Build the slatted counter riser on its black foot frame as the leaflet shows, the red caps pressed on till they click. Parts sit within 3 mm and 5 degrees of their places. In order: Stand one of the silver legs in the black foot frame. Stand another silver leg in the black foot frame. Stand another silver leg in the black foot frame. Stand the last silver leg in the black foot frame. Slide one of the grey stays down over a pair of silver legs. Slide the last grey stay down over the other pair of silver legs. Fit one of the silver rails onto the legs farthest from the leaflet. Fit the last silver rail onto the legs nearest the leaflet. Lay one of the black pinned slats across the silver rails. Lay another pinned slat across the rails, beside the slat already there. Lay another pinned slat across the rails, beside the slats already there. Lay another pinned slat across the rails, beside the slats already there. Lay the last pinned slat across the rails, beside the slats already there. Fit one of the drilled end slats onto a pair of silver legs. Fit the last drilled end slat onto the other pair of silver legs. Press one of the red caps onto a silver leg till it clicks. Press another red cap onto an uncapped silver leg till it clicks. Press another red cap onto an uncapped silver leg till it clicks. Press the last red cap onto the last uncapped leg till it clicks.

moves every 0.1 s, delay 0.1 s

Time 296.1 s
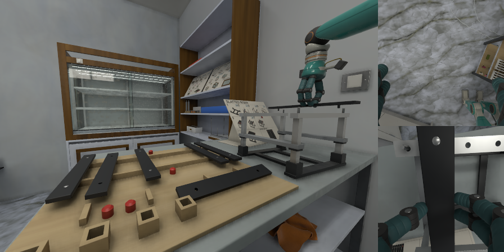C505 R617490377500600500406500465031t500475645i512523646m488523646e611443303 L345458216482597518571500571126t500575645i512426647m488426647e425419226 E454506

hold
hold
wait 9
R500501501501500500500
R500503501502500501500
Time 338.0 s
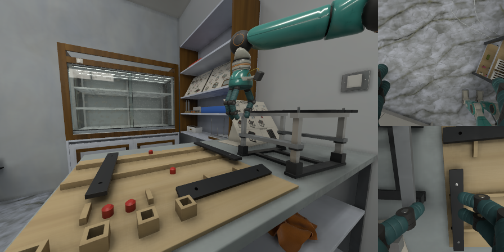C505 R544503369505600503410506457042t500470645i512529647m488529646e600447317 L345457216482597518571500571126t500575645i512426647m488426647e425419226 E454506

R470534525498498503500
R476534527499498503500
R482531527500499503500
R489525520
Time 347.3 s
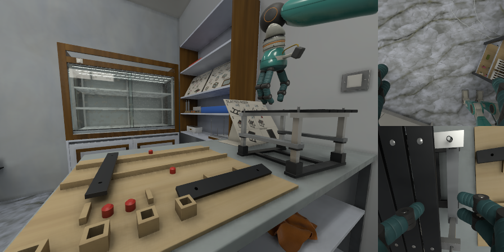C505 R568488361513599509408516465041t500470645i512528647m488528647e612445303 L345457216482597518571500571126t500575645i512426647m488426647e425419226 E454506

R450506490499499502500
R450507491499500502500
R450509491499500502500
R450510491499499502500
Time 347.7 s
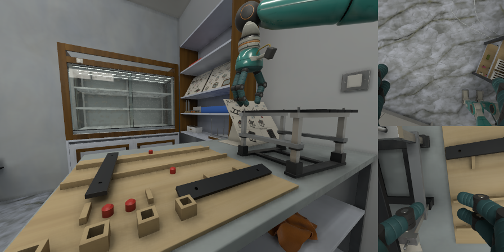C505 R546490357512599508408514464041t500470645i512528647m488528647e603446314 L345457216482597518571500571126t500575645i512426647m488426647e425419226 E454506

R450509491499499502500
R451510491499500502500
R451510491499500502500
R451511491499499502500e463504521
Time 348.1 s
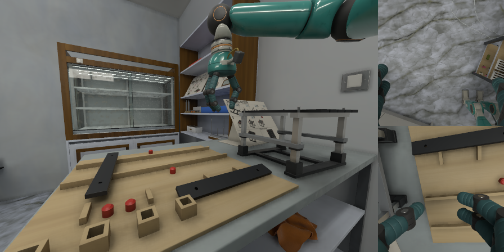C505 R524495353509599506408511463041t500470645i512528647m488528647e589449327 L345457216482597518571500571126t500575645i512426647m488426647e425419226 E454506

R450511491499499502500
R450511491499499502500
R451513491499500502500
R451514491499500502500
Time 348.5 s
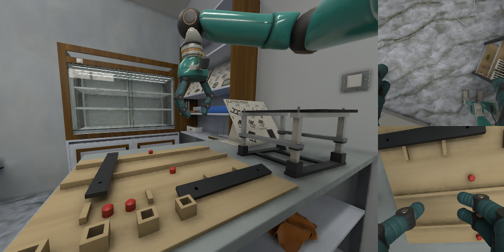C505 R502500349507600504408508462041t500470645i512528647m488528647e572451336 L345457216482597518571500571126t500575645i512426647m488426647e425419226 E454506

R451514491499499502500
R452514491499499502500
R452514491
R452515491499500502500e457509501
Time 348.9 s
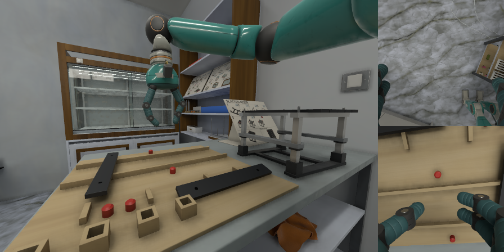C505 R480506345504600503408505461041t500470645i512528647m488528647e552456341 L345457216482597518571500571126t500575645i512426647m488426647e425418226 E454506

R452517491e458509498
R452518491500499502500e458509495
R454519491499499502500
R459521492499499502500
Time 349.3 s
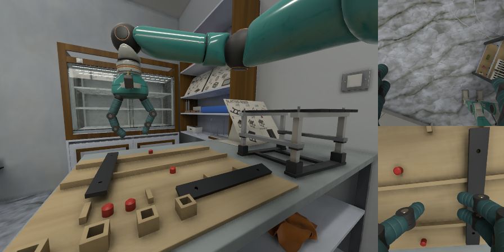C505 R459514341503600501408503461041t500470645i512528647m488528647e532460340 L345457216482597518571500571126t500575645i512426647m488426647e425418226 E454506

R466522494500500502500
R478519496500500502500
R489514498
R496507500
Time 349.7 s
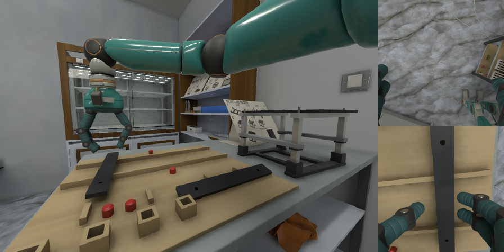C505 R444523338501600500408501460041t500470645i512528647m488528647e519465337 L345457216482597518571500571126t500575645i512426647m488426647e426419226 E454506

R499502500
hold
hold
R500508500
R500516501
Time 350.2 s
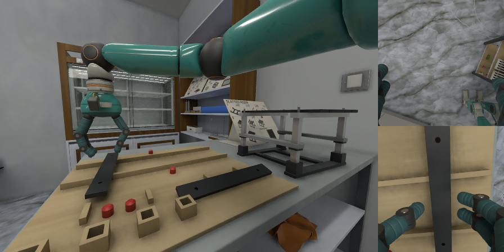C505 R443525338500600500408500460041t500470645i512528647m488528647e518467336 L345457216482597518571500571126t500575645i512426647m488426647e425419226 E454506

R501522501
R500523501
R500520500
R500514500
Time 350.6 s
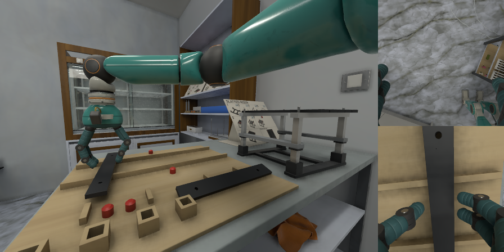C505 R443534339500600500408500460041t500470645i512528647m488528647e518471337 L345457216482597518571500571126t500575645i512426647m488426647e425419226 E454506

R500508500
hold
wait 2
Rt500505500i500494500m500494500
hold
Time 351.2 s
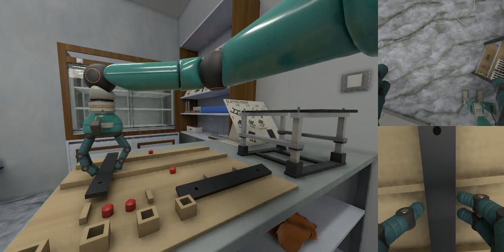C505 R443537339500600500408500460041t500470645i512528647m488528647e518473337 L345457216482597518571500571126t500575645i512426647m488426647e425419226 E454506

Ri500494500
Rt500499500i500494499m500494499
Rt500504499i500496499m500496499
Rt500510497i500493498m500493498
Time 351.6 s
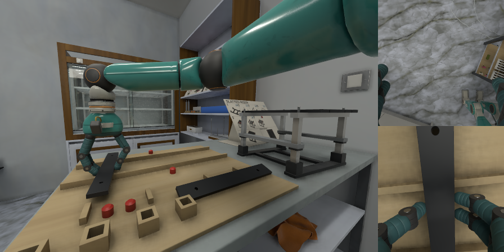C505 R443537339500600500408500460034t500473646i512524647m488524647e518473337 L345457216482597518571500571126t500575645i512426647m488426647e425419226 E454506

Rt500516495i500492497m500492497
Rm500491497
Rt500514496i500490497m500490497
hold
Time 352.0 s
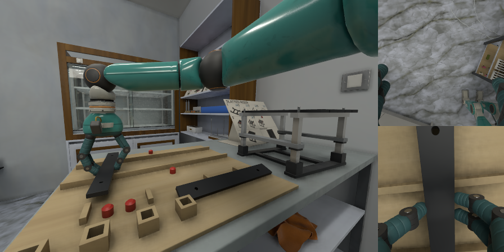C505 R443537339500600500408500460031t500475645i512523647m488523647e518473337 L345457216482597518571500571126t500575645i512426647m488426647e425419226 E454506

hold
R501490500e501491500
R503479501
R511470503
R523468505
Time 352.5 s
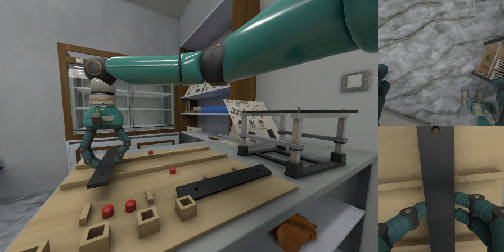C505 R444532339500600500408500460031t500475645i512523647m488523647e519470337 L345457216482597518571500571126t500575645i512426647m488426647e426419226 E454506

R533466508500500501500
R540468509
R543471511499501500500
R544473511499501500500
